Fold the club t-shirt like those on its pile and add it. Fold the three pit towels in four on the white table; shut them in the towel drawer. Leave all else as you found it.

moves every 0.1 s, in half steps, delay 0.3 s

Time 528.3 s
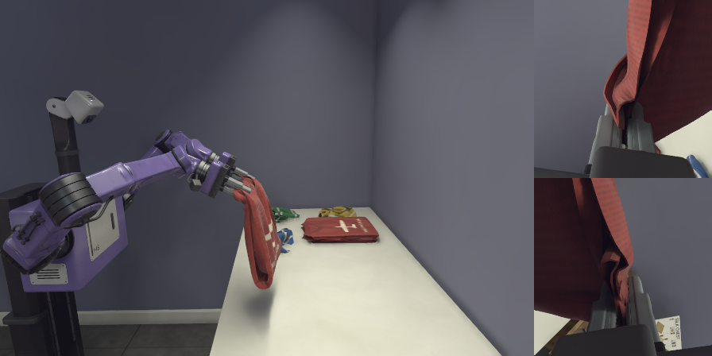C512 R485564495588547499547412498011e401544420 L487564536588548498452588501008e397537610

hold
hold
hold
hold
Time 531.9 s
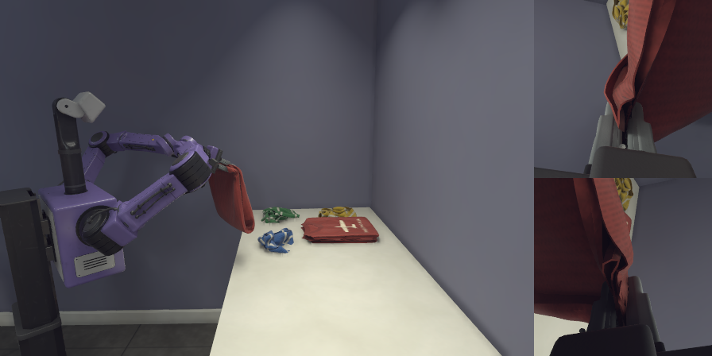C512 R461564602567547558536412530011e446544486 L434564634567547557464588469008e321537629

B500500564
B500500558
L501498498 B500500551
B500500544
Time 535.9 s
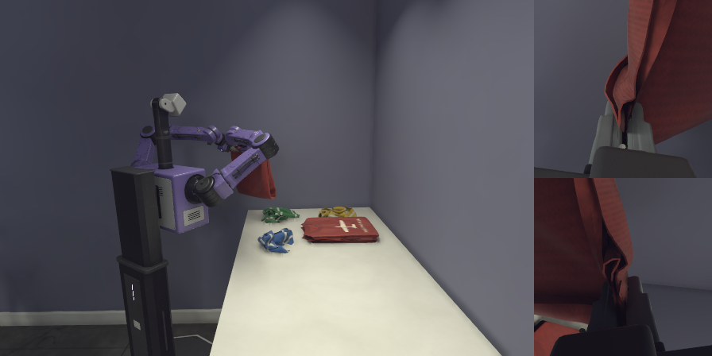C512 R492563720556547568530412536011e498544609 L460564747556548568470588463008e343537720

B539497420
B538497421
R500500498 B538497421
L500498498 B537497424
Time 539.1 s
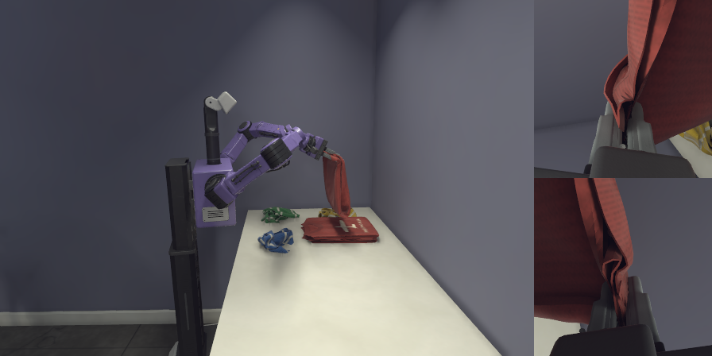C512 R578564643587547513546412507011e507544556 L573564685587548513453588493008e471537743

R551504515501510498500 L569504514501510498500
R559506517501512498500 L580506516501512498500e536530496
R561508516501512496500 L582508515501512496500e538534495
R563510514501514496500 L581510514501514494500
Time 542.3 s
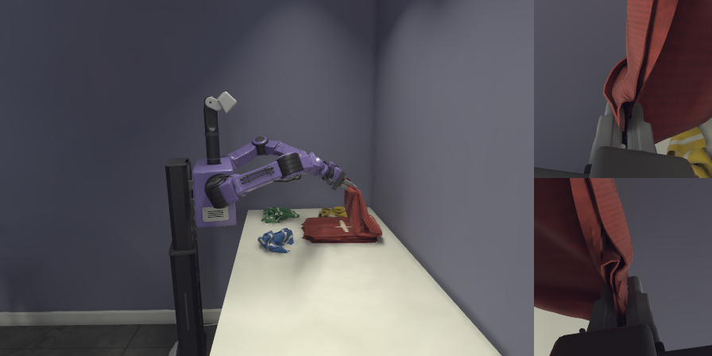C512 R599604648585553499553415499011e519558573 L599604689585553498447585501008e489558741

R440554500500500510500e503510493 L441554502500500510500
R440556500500500510500e503510495 L443554501501500512500
R440556500501500512500e503510497 L440556500501500512500
R443556501501500512500 L441556502501500512500
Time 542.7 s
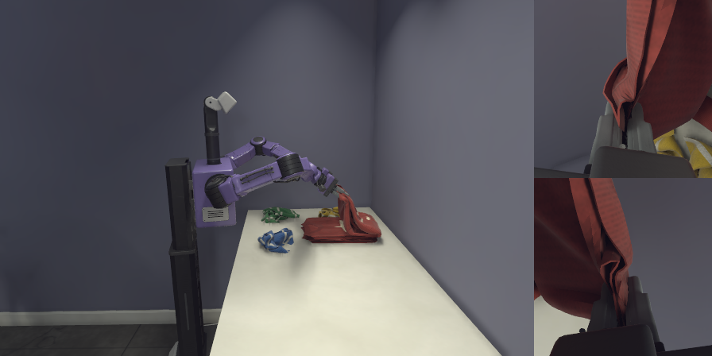C512 R589613648582558499558418499011e519559572 L590613689582558498442582501008e486559745

R443554501500500510500 L441556502500500510500e489518521
R443554501500500510500 L443556501500500510500
R441556502500500510500 L443556501500500510500
R441556502498500511500 L442556499500500510500
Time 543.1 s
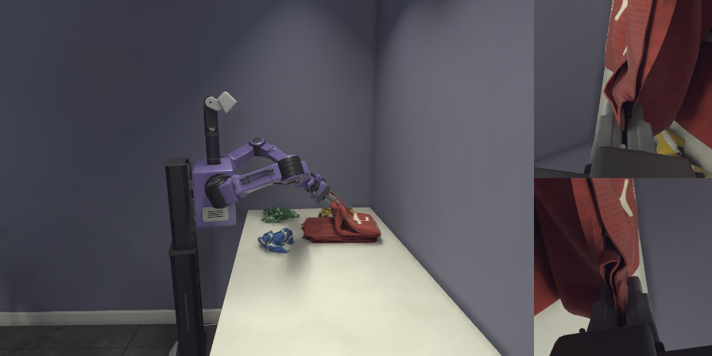C512 R579622648578563499563422498011e520560571 L580622689578563499437578501008e484560749

R440556500498500511500e506516509 L441556502500500510500
R440556500500502510500 L440554500500500510500
R443556501501502512500 L441556502501500512500
R443556501501500512500 L443556501501500512500
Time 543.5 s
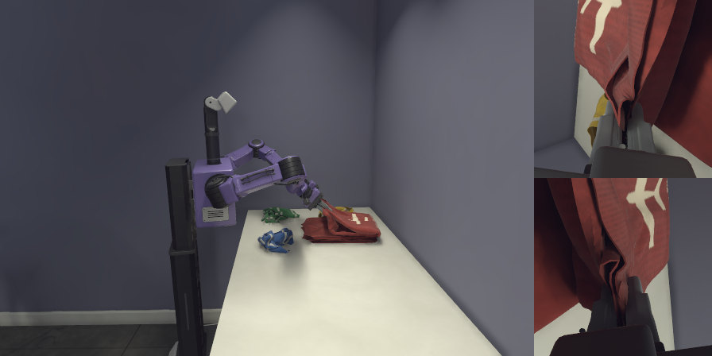C512 R571630649575566499566425499011e520561572 L571630690575566499434575501008e482563752

R443556501499500515500 L443556501499500515500e493522514
R443556501499500513500 L443558501499500513500e493522514
R445554501500500510500 L445554501501500512500e495522512
R453546501500500510500 L453546501500500510500e497516507
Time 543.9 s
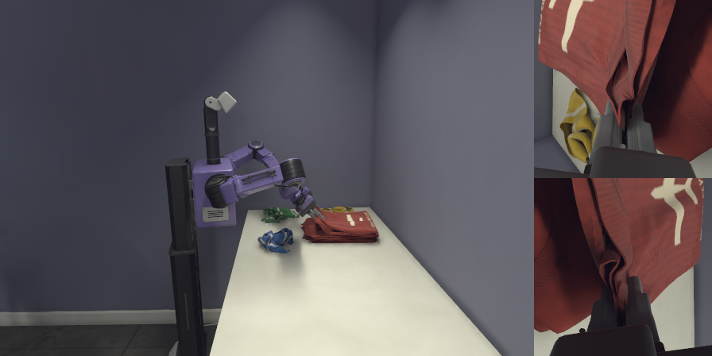C512 R560641649570571499571430498011e521564574 L560641690570571499429570501008e481565754

R465534500500500508500 L465534500500500508500
R479520499499500506500 L480520501499500506500
hold
R494504499501500504500
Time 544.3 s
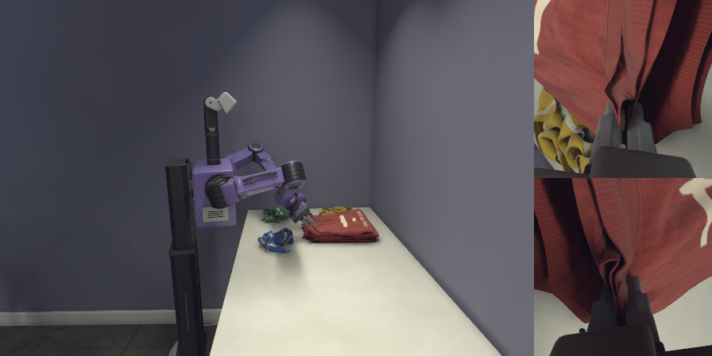C512 R551649649566575499575434498011e522567576 L552649690566575499425566501008e480569756

hold
R498502500
hold
hold
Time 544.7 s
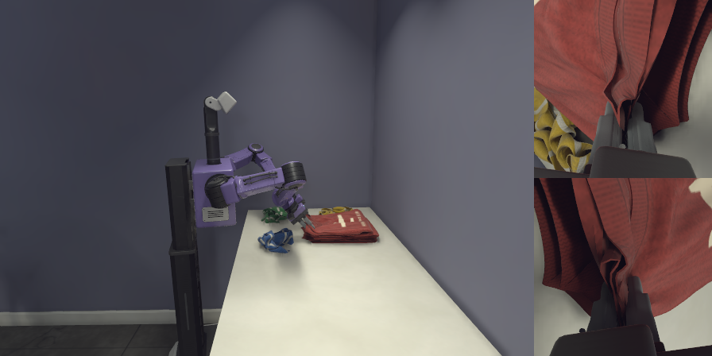C512 R550651649565576499576435498011e523568577 L550651690565576499424565501008e480570757

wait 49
R500502500 L502500500500500502510
R504500499500500502510 L504498499500500502513
R506498499 L508496498
R508496498499500502518 L510496498500500502511
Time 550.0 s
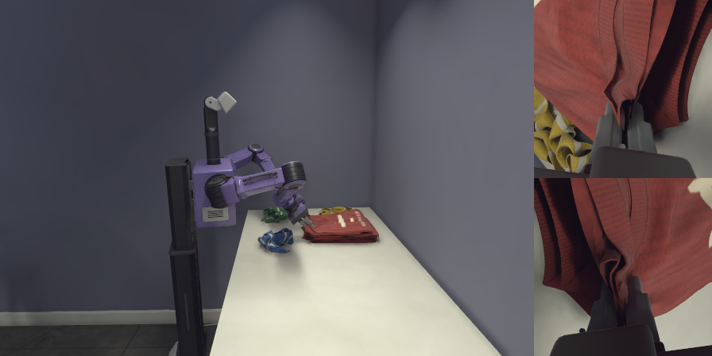C512 R550651649565576499576435498011e523568577 L550651690565576499424565501008e480570757

R510494500 L510494498
R506496501 L508496498
R498494500501500504500e500502492 L498494499501502504500
R484492500501500506500e500500490 L484492500501502506500
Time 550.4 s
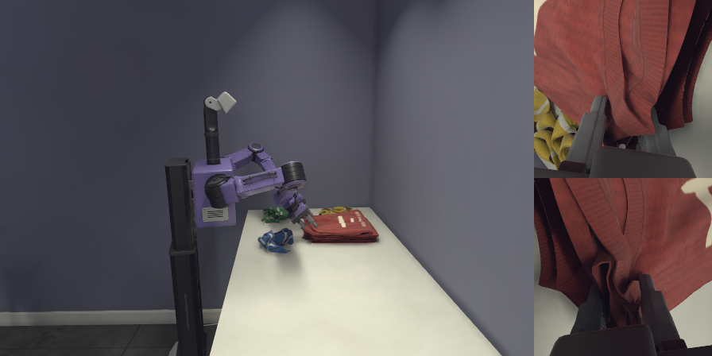C512 R550650649565576499576435498031e522567577 L551650690564576499424565501032e480569756

R467488500500500510500 L465488500500500510500
R455484500499500513503 L455484500501500512503
R451480501500500516500 L449480502500500516500
R451476501500500518504 L451476501500500518500
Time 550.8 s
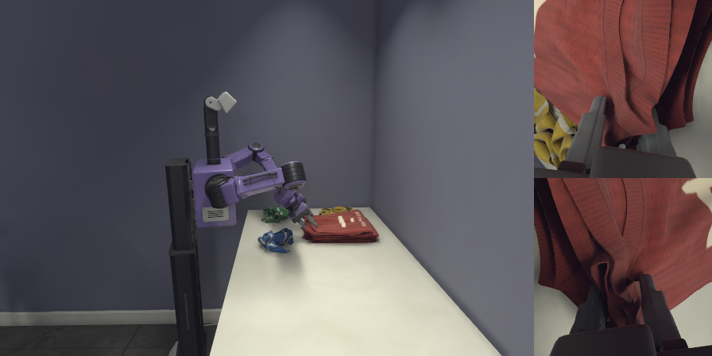C512 R550649649563578499578437498032e522567576 L551649690562578499422562502032e480568756

R457472500501500520500 L457470500501500520500
R465464500501500522506e493484479 L465466500501500522503
R475458500502500524500e492486475 L478458501502500524500
R485452499500500525500e492488475 L485454499502500524500
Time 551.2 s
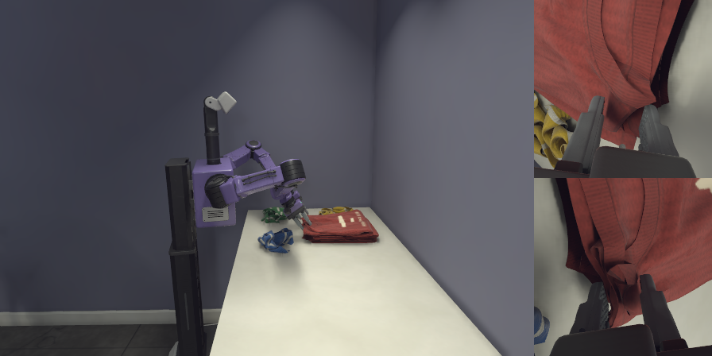C512 R542646649556583499583444498032e522564575 L543646690556583499417556502035e477564757

R494450499499500523500 L494450499502500524500
R496450501501500520500 L496450499501500522500
R498458500500500516500 L498456499500500516500
R500468500501500512504 L498466499499498513503e499490496
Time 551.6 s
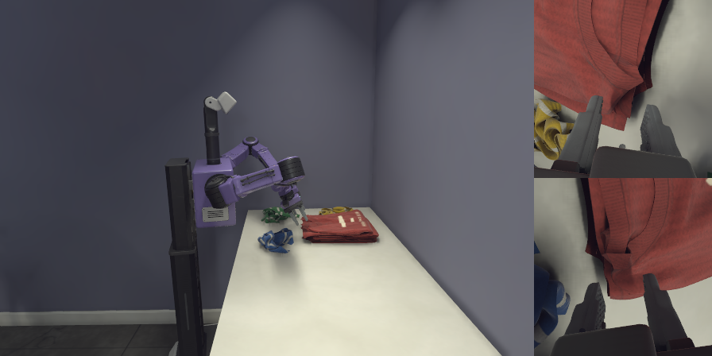C512 R538641649546589499589454498038e520562571 L539641690546589499411546502038e474559757

R500472500502508510500 L501474504498492509500
R500472502504516507503 L504476507497484507504
R499466502504528507500 L505472511496472507500
R497458505506536509503e491474513 L506466515494464510503
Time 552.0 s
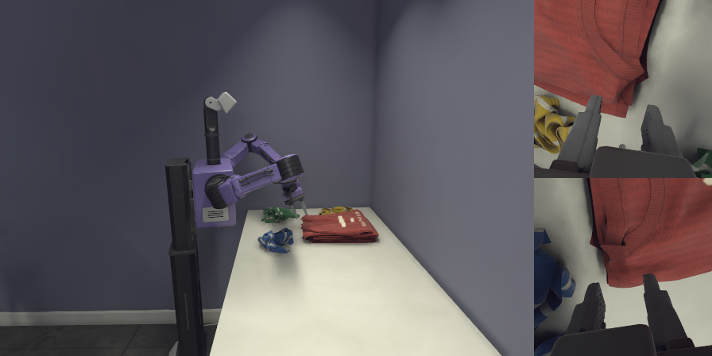C512 R537633649536593499593464498038e519559569 L538633690536593500407536503040e473555756

R497452503506542509500e488470511 L504462518494458510500
R497452503506544509504e486470511 L507462519494456510503
R499452502507544511500 L509462519494454510500
R499454502507544511503 L509464520492456510504
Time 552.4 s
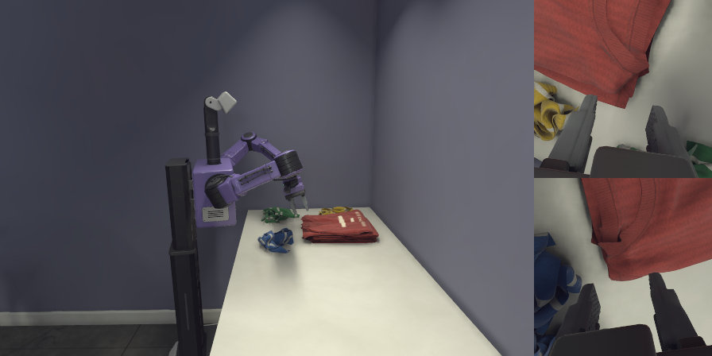C512 R537627650530595497594470485048e518555569 L539628692531595502405531489048e473552755

R499454502509544510500 L509464520492456510500
R497456503509544510503 L509466520492456510503
R499458502508544508500e485474508 L509468520494456510500
R499460502506544509503e487476507 L509470520494456510500
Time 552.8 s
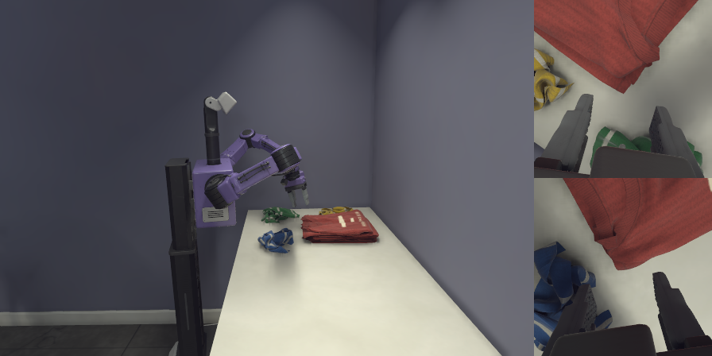C512 R537619650524597494589476460055e515550571 L540621695524597505410524464055e472548752

R498462500506544509500e487478507 L509472520494456510500e501486487
R498464500506546509500 L511472522494454510504e502488489
R498464500506546509500 L511474522494454508500
R498464500508546506503 L512474524494454508500
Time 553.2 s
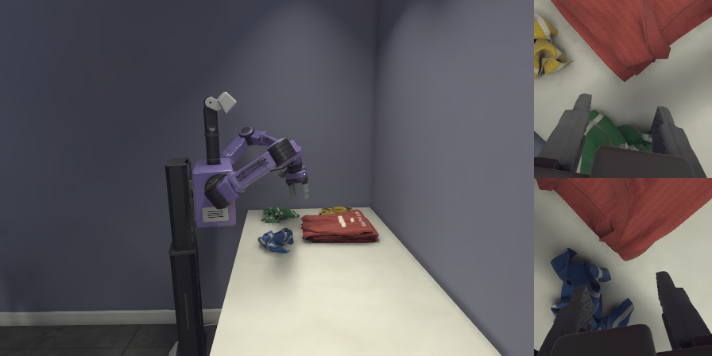C512 R536612650517598493577483438061e512545572 L541616698517598506421517441058e471544750

R500466500508544506500 L513476521493456506500
R500468500506544507500 L514476523495456505504
R500468500506544507500e484482504 L516478523495456505500
R500468500505544505503e486482503 L516480525495454505500
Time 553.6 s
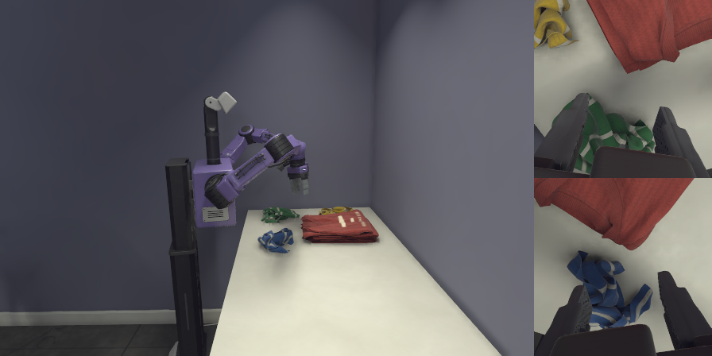C512 R536606651510599494558489419064e510541573 L543611702510599506439511422062e471542748

R500470500507546504500e485484499 L516480525493454506500
R500470500507546504500 L516480525493454506503
R500472500506546507500 L516482525493456506500
R500474500506544507503 L516484525495458505500
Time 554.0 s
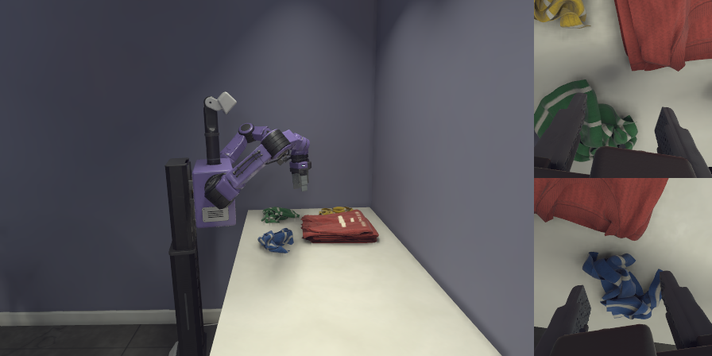C512 R536600651505600495536494407067e507537574 L546608706506600505460507408066e471540746

R502480500505536505500 L515488521495464505500
R502486500505526503500 L512492518497474505500
L506496509499484502500
hold
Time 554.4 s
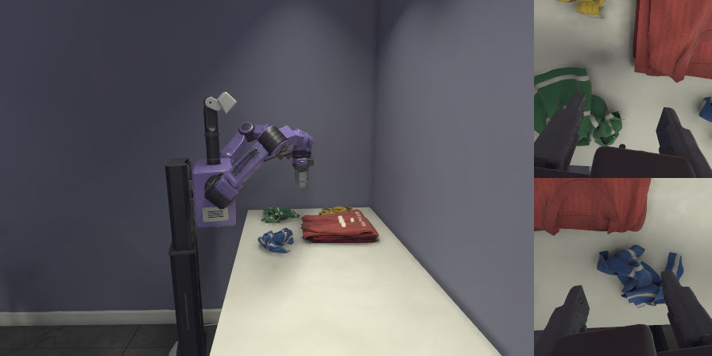C512 R536595651501600498510498401070e504534574 L548605710501600502486502401069e472538744

R500498500500502500500
hold
hold
hold
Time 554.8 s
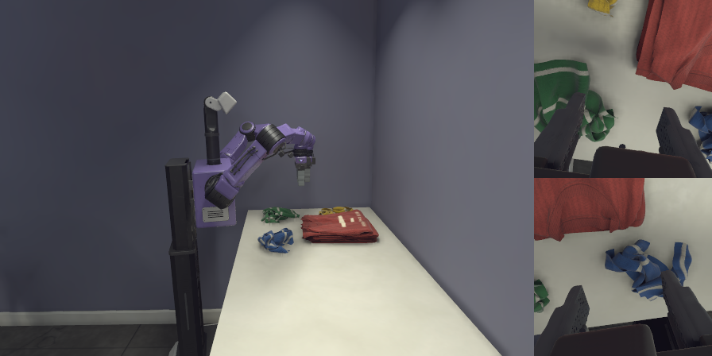C512 R536594651500600500499500400070e502533574 L550604712499600500498500400069e473538742

B505500500
B517500500
R502502500 L504500501 B531500500
B539500500
B537500500
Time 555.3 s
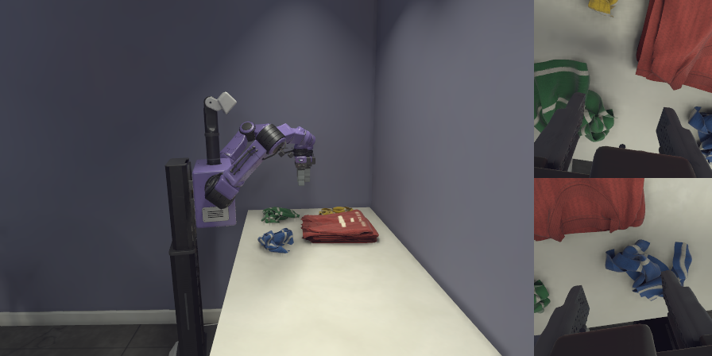C512 R536594651500600500498500400070e503533574 L550604712499600500498500400069e473538742

B525500500
hold
hold
hold
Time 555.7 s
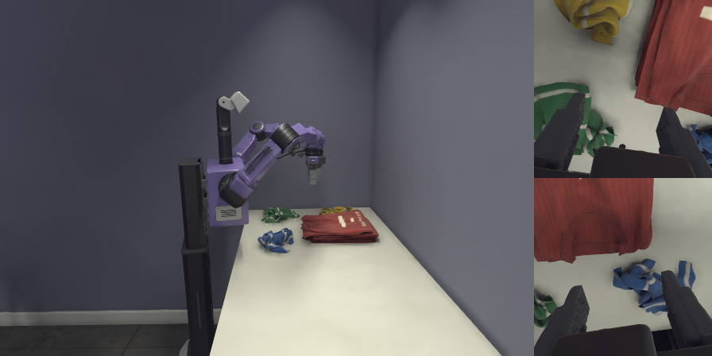C512 R552594653499600500498500400070e517532576 L566604715499600500498500400069e488538745

hold
hold
hold
hold
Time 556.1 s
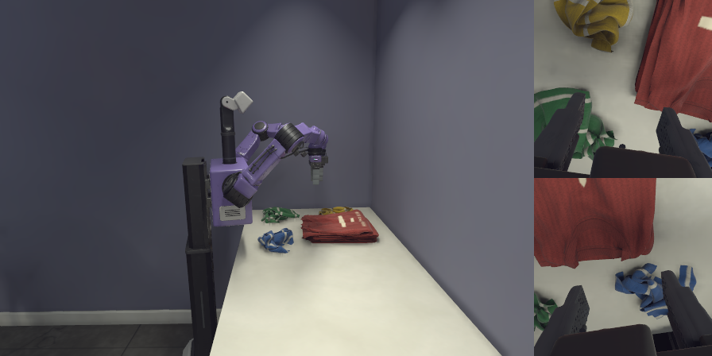C512 R552593653500600500498500400070e520532576 L566603715500600500498500400069e490538745

hold
hold
hold
hold
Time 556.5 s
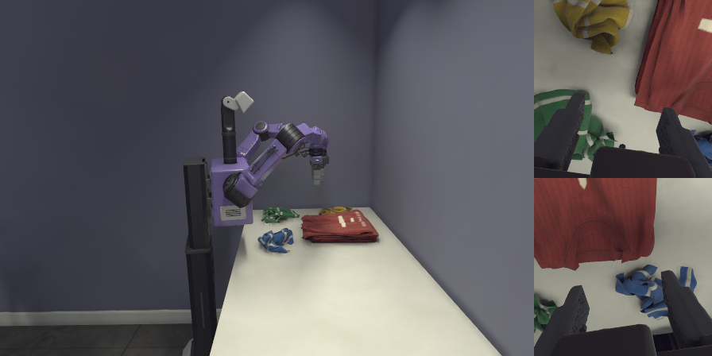C512 R554594653499600500498500400070e520533576 L568604715499600500498500400069e490538745

hold
L498500500
L503504495500500498500
L519514485499500496500
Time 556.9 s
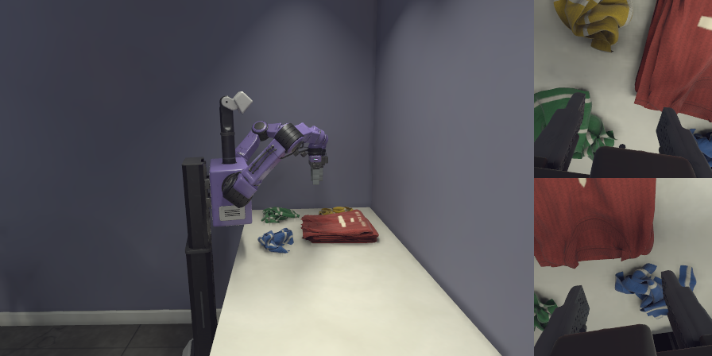C512 R553594653500600500498500400070e520532576 L567603715499600500498500400069e490538745

L541528474501500494496
L561544463500500490500
L571554454501500485496
L578558448500500484500
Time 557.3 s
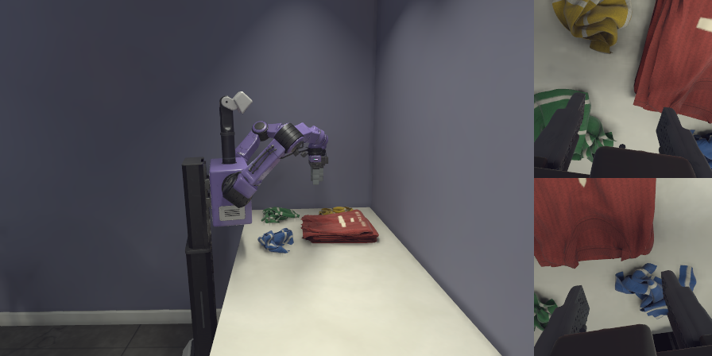C512 R553594653500600500498500400070e520532576 L568604714500600500498500400069e491538744

L580560446500500484496
L580562446498500482500e556542460
L580566446499500480495
L576570449499500478500
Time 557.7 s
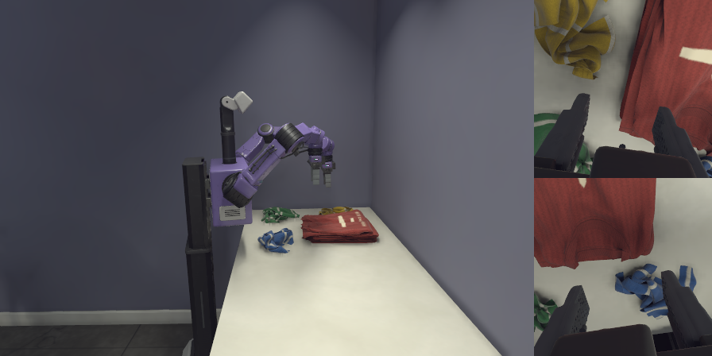C512 R554594653500600500498500400070e520532576 L579612708506600500498501400061e499542738

L572574450498500476500
L563580454498500476500
L554586458499500478500
L547594464499502480500e534550469
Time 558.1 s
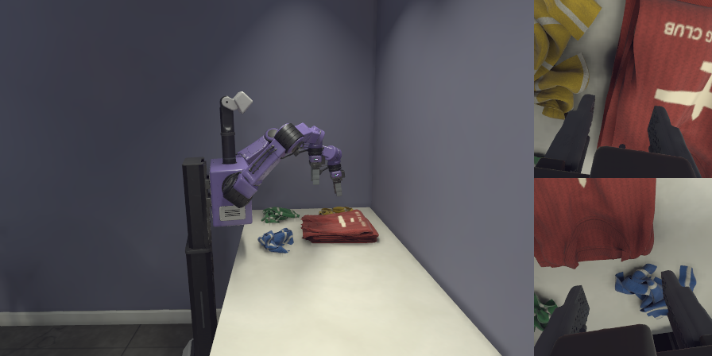C512 R554594653500600500498500400070e520533576 L591622700515599500498500400052e508548731

L538590470500502484497e529550475
L526574479499500486500
L515550486500500490500
L505526495
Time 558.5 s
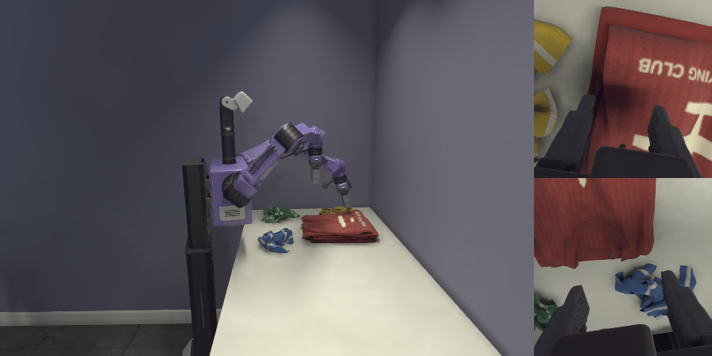C512 R553594653500600500498500400070e520533576 L602637692528596500498500400052e515556725

hold
hold
hold
hold
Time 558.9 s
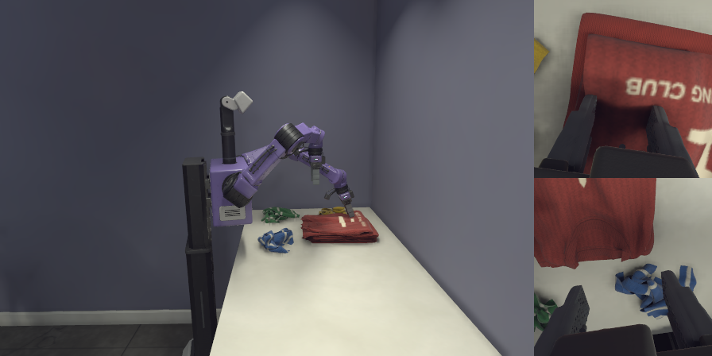C512 R554594653500600500498500400070e520533576 L605647689534594499498500400049e518561722

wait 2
L500482500
L500462500
L500434502
L500420508500500500504
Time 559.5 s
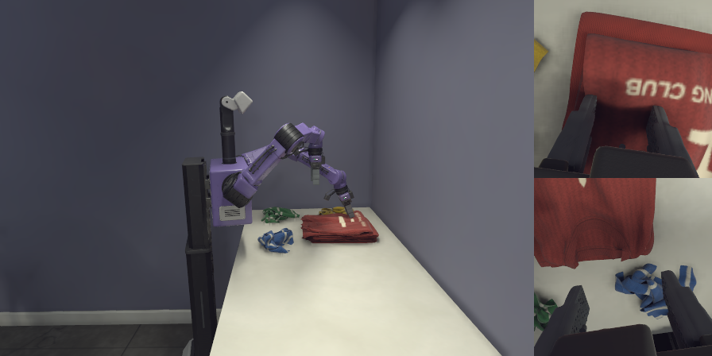C512 R553594653500600500498500400070e520533576 L605648689534594499498500400049e517561722

L503426528498500500500
L506446552496502499500
L507470574494502499500e483506558
L511486590492502500506
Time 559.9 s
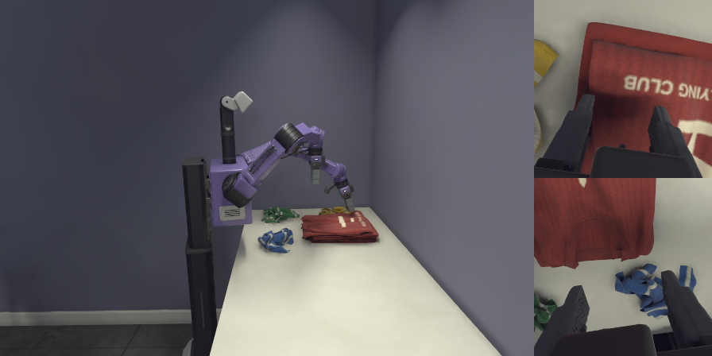C512 R554594653500600500498500400070e520533576 L605637690534594499498500400053e516557723

L511498598494502501500
L513504598494502501500
L512522586494502501500
L515540571494502499500
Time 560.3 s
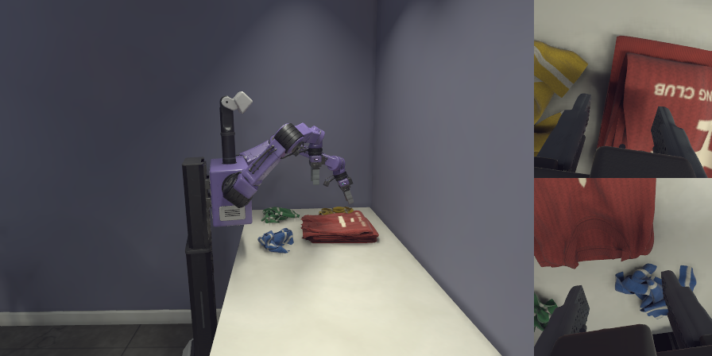C512 R554594653500600500498500400070e520533576 L607632702534594496497496400059e513556731

L511548547
L508544525
L504530507498500500500
hold
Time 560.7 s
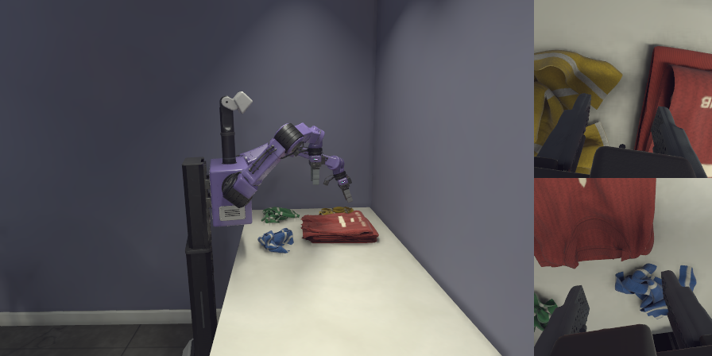C512 R553594653500600500498500400070e520533576 L609636716534594492495493400059e511561738

hold
L500500500
hold
hold
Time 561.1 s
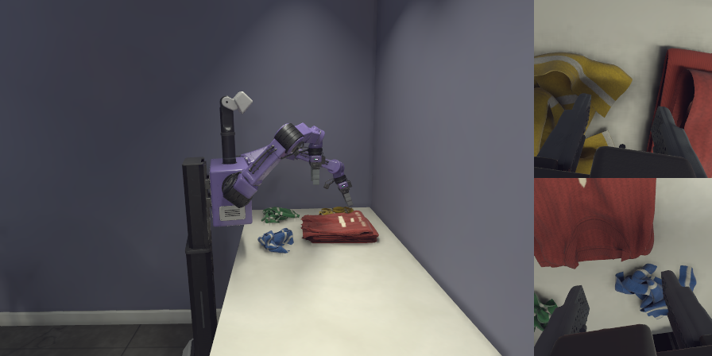C512 R554594653500600500498500400070e520533576 L610641718534594491495492400059e512565739

L507512496502498500497
L515526494502494500489
L527544492504488499500
L533556492506482499494
L531568493508480500500
L523570494508480500500
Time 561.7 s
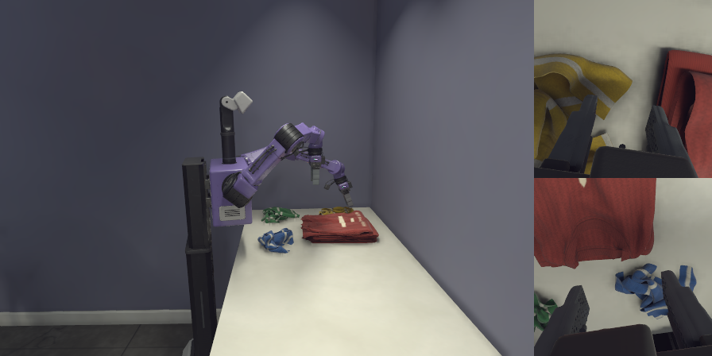C512 R553594653500600500498500400070e520533576 L611642717534594491496492400048e513566737

L512562497e516542472
L506546499e507534488
L500530500
L500520502
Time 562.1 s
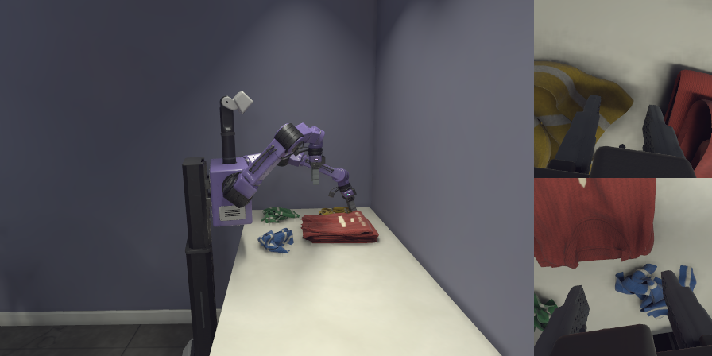C512 R554594653500600500498500400070e520533576 L615651716534594497505495400042e518573729

L500516502
L500514500
L500514500
L500512500
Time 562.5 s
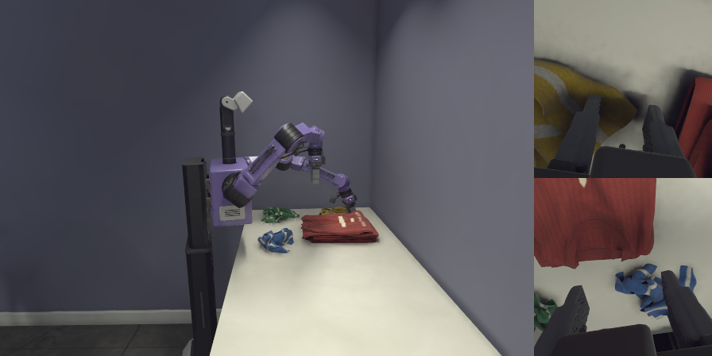C512 R553594653500600500498500400070e520532576 L616659716534594501510497401042e520578728

hold
hold
hold
hold
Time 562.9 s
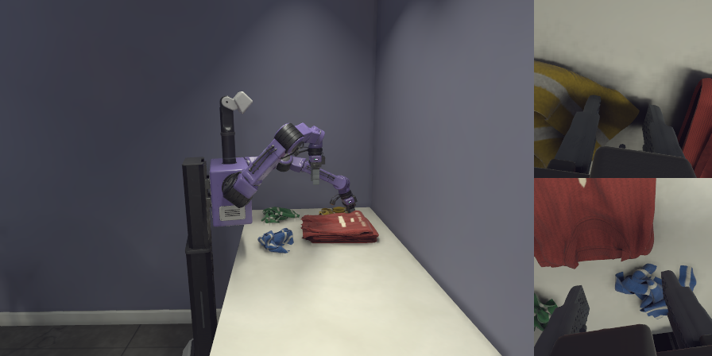C512 R553594653500600500498500400070e520532576 L616661716534594501510497401042e520580727

hold
L499506502498500500493
L499506506498500500486
L500506508
L498506511500500500491
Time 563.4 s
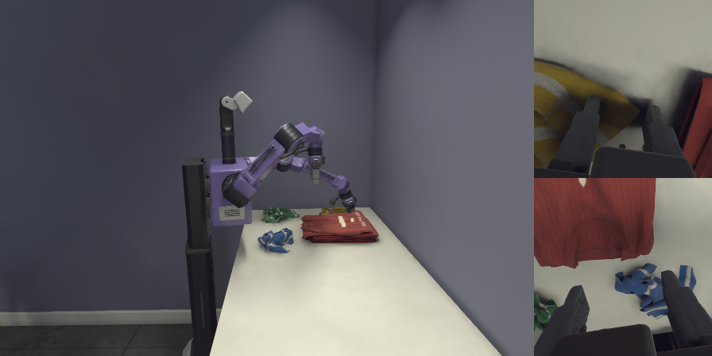C512 R553594653500600500498500400070e520533576 L616661716535594501510497401042e520580727

L499506513
L499506513500498500494
L499506513
L499506513498500500495
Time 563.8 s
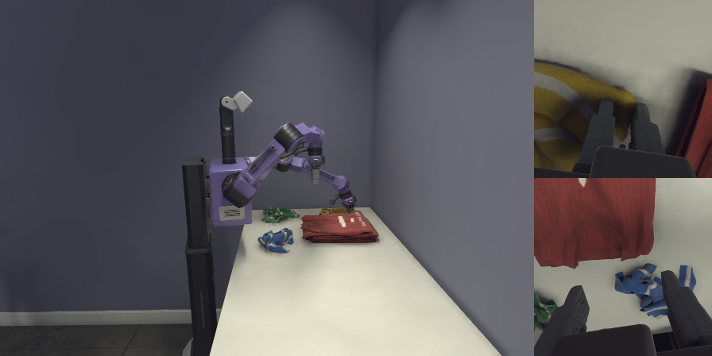C512 R553594653500600500498500400070e520533576 L616661717535594501510497401019e520580728

L499506513
L498506511500500500495
L498506509
L497506507
